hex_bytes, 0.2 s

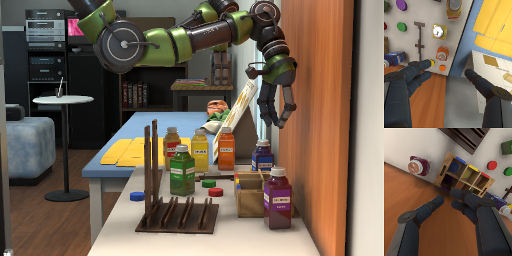R 195 200 1404, -3 100 6, -52 -7 85, 12, tips 0 -16 145, 12 13 146, -12 13 146. L 80 144 1910, 0 100 0, -15 0 99, 60, tips 0 39 146, 12 -38 147, -12 -38 147. Base. Camera 425, 0 15 99, 100 0 0

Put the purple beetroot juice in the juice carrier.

9336968667E37C474EA408007C87FF80086A7FF8008767FE80080080080080080085C800800800800800800800800800800800800
